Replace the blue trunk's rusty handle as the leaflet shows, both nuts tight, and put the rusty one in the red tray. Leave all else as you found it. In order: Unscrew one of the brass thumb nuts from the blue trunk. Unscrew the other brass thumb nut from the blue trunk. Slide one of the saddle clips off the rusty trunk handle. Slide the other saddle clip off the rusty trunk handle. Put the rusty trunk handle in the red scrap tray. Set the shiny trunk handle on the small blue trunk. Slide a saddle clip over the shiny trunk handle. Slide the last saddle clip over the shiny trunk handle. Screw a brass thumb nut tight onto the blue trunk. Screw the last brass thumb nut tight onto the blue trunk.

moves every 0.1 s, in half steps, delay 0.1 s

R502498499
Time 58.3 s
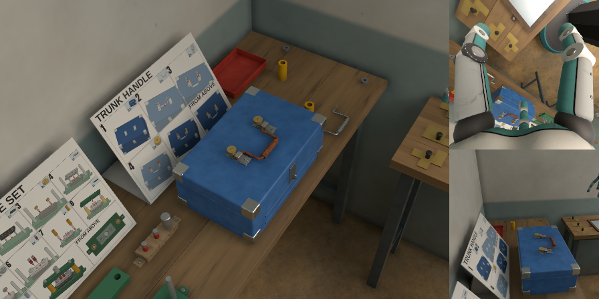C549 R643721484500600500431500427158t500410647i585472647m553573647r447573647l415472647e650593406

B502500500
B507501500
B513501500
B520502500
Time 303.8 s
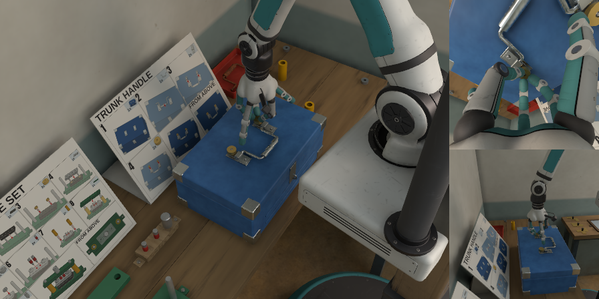C549 R511756505500600501443500582011t500488644i595469642m509512645r491511645l398467638e545604469

R502504499500604500500i495502503l502501501
R502504499501604502500
R502504499501602502500
R503504501500602500500
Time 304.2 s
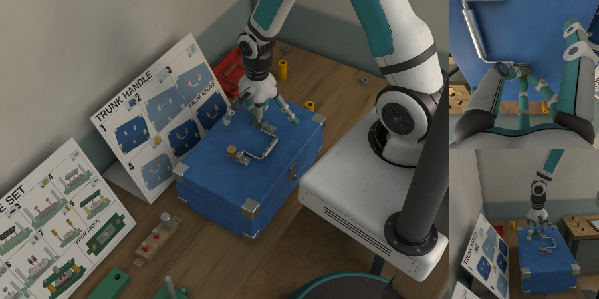C549 R511756505501600500517499599011t500488644i591471644m509511644r491511645l403469642e545604469

R503504501500602500500i498500501l497499498
R502504499501602502500
R502502499501602502500
R503502501501602502500
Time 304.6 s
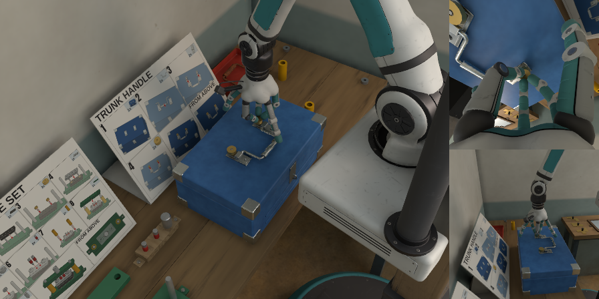C549 R511756505500600500581499559011t500488644i589471645m509511644r491511645l403469642e545604469

R501502502500602500500
R501502502500604500500
R501502502501604502500
R503502501501602502500
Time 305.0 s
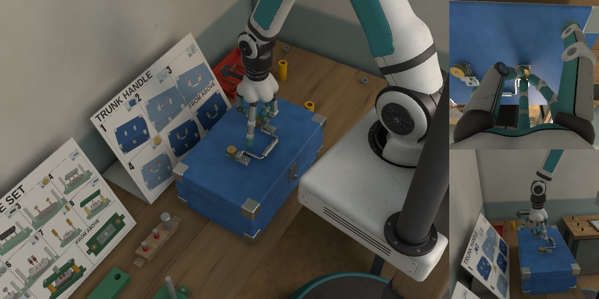C549 R511756505500600500599500485011t500488644i589471645m509511644r491511645l403468642e545604469

R503502501500590500500
R501502502500552500500
hold
hold
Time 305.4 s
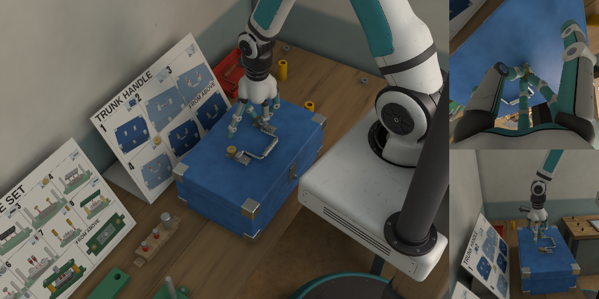C549 R511756505500600500584500446011t500488644i589471645m509511644r491511645l402468642e545604469

R503500501l497499498
R503498501500492500500t500501499i503499498m498499499r502499499l496499497
R503496501500456500500t500496501i513496493m501502501r499503501l493497494
R503498501500418500500t500491503i518495489m504506502r497506502l488496491
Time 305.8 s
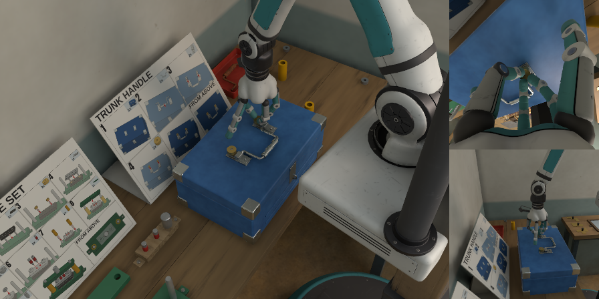C549 R511756505501600500591499458011t500488644i593469644m508512644r491511645l401468640e545604469

R503498501500400500500t500490503i517495488r496507502
R503498501500398500500i513496490r496507502
R503498501500398500500i508497493r498503501
R503498501500398500500l496499497
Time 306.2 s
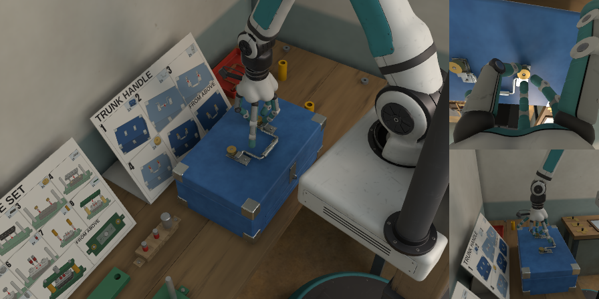C549 R511756505501600500595499532027t500478647i611464631m513517646r487518647l392465633e545604469

R502498499498398501500l496499496
R502500499498398501500
R503500501500398500500
R503498501500398500500
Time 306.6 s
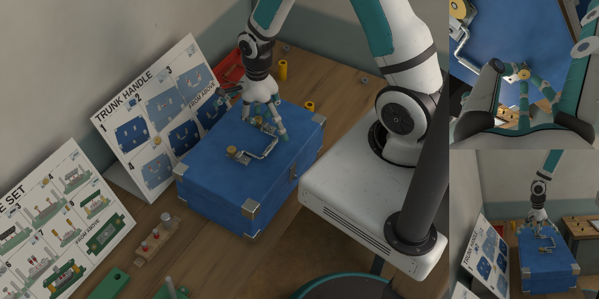C549 R511756505501600500546499589028t500478647i613463629m513517646r487518647l388464630e545604469

R503498501500398500500
R504498499500398500500
R503498498500396500500
R502498499497398499500
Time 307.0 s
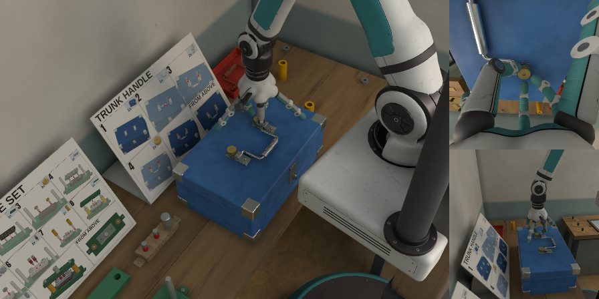C549 R511755505500600501470499595028t500478647i613463629m513517646r487518647l388464629e545604468

R503500501499398498500
R503500501500398500500
R502498499500398500500
R503498501500398500500
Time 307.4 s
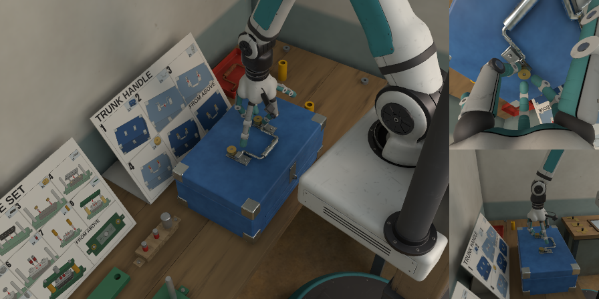C549 R511756505501600500412500547028t500478647i613463629m513517646r487518647l388464629e545604468

R503498501500398500500
R503498501500398500500
R502498499500398500500
R502498499499398498500
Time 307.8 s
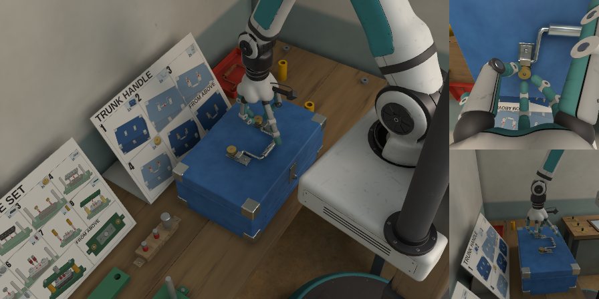C549 R511755505500600501404500473028t500478647i613463629m513517646r487518647l388464629e545604468

R502498499499398498500
R503500501500398500500
R503500501498398501500
R504500499500398500500
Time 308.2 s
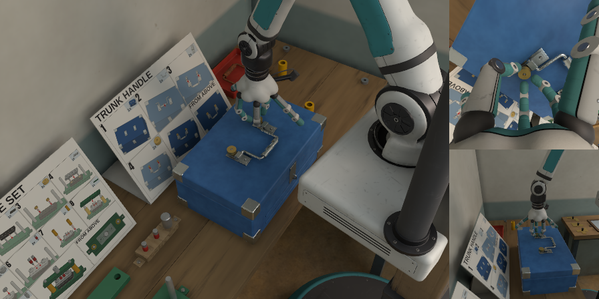C549 R511756505501600500450500413028t500478647i613463629m513517646r487518647l388464629e545604469

R503500501500398500500
R502502499500396500500
R502502499500398500500
R504502499500408500500
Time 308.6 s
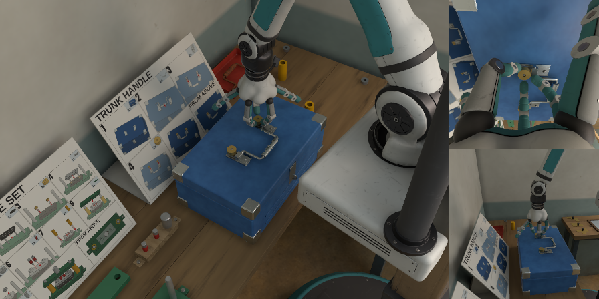C549 R511756505501600501525500403028t500478647i613463629m513517646r487518647l388464629e545604469

R504500499500444500500
hold
hold
Rt500501500r501499500
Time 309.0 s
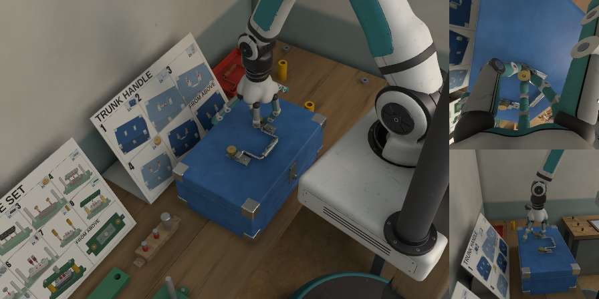C549 R511756505501600501548500412028t500478647i613463629m513517646r487518647l388464629e545604469

Rt500504500m498497500r503496500
Rt500505500m497496500r503495500
Rt500505500r504495499
Rm497496500r501499499
Rt500502499m499499499r502497498
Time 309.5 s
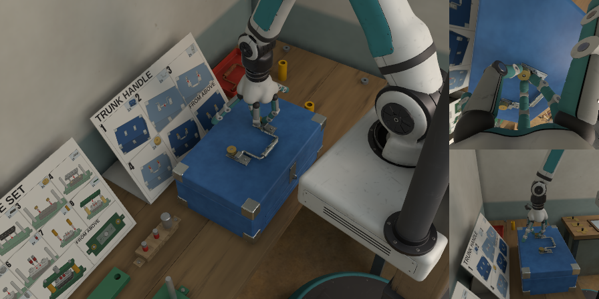C549 R511756505501600501548500412021t500482647i613463629m510514647r489516647l388464629e545604469

Rt500505497i499501501m498497498r504495497l501500501
Rt500508495i496502504m496495496r506492496l505501504
Rt500507496i494502505m497496497r505493496l506502505
R503498501500526500500t500506497i494502505r504494497l506502505
R503498501500568500500i494502505l506502505
R502500499500594500500t500506497i494502505r504493496l506502505
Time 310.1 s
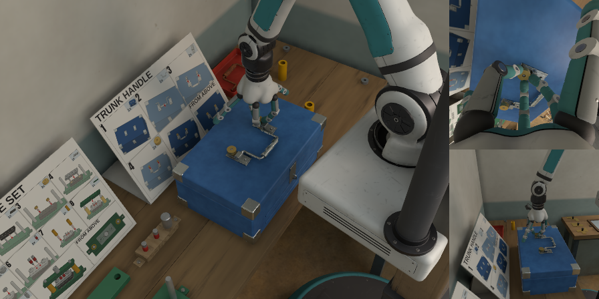C549 R511756505501600501535500406018t500483646i607465635m510513646r490515647l393465634e545604469

R502500499501602502500t500504498i494502505m498498499r503493497l506502504
R503500501501602502500i496501503m497499499l506502504
R503500501500602500500i501500499r502495498
R503502501500602500500i503499498m496499499
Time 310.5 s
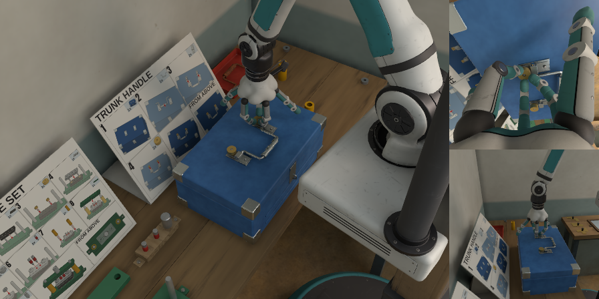C549 R511756505500600501460501408015t500485645i601467639m510512645r491514646l400468639e545604469

R503502501500602500500m498498499
R503502501501604502500r502496498
R503502501501604502500i503499497l499500500
R503502501500602500500
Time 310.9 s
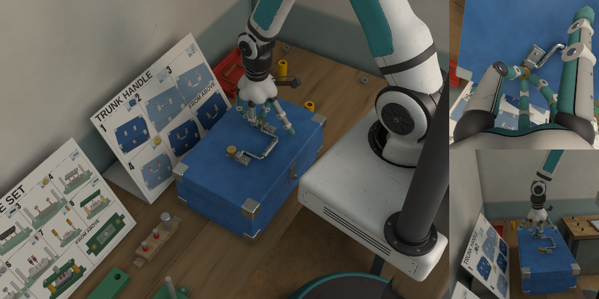C549 R511756505500600501407500462014t500486645i603467638m511512645r491513646l402468640e545604469

R503502501500602500500
R504502499500602500500
R504502499500602500500m497499499l499499499
R504502499501602502500
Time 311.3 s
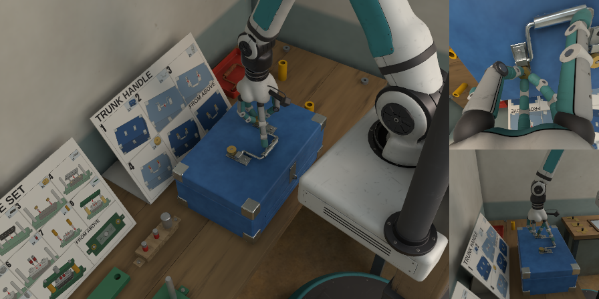C549 R511756505501600500407501538013t500486644i601468640m511511645r492512646l400468640e545604469

R503502498501602502500
R502502499500604500500
R502502499500604500500l501501500
R504502499500602500500
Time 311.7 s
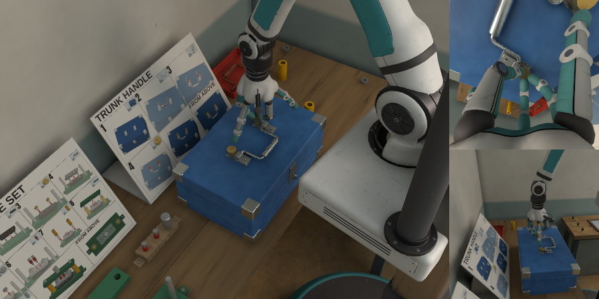C549 R511756505501600500460500592012t500487644i600468640m510511645r491512646l399467639e545604469

R504502499501602502500
R503502498501602502500
R502502499500602500500
R502502499500602500500
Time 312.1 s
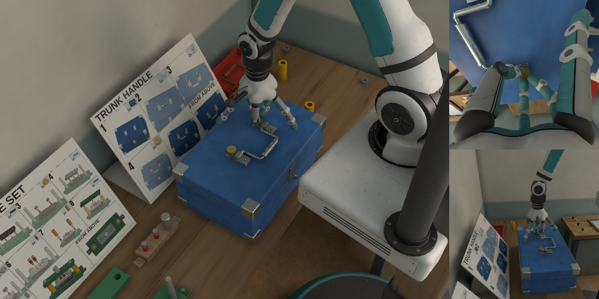C549 R511756505500600500535500594012t500487644i600468640m510511645r492512646l401468639e545604469

R502502499501602502500t500502499r502497498l501500501
R502502499501604502500t500503499i503499498m497498499r503496498l503501502
R502502499500604500500i502499498m497497498r503496497l504501503
R502502499500602500500t500504498i501500499r503495497l506502503
